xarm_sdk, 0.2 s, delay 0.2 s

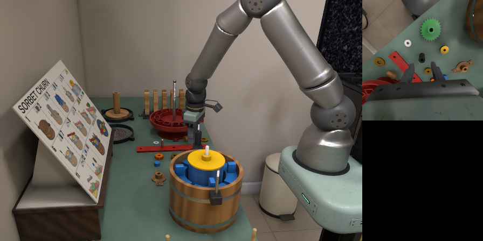R 387 -265 95, 0 0 -100, 50 86 0, 44. Base. Camera 596 734 632, -14 -90 -41, -99 14 3
arm.set_servo_cartesian([387.2, -264.9, 94.8, 179.9, -0.1, 149.7])
arm.set_gripper_position(338)
base.move(0.0, 0.0, 0.0)

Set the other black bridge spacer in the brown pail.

arm.set_servo_cartesian([385.7, -266.1, 74.3, 179.9, -0.1, 149.8])
base.move(0.0, 0.2, 0.0)
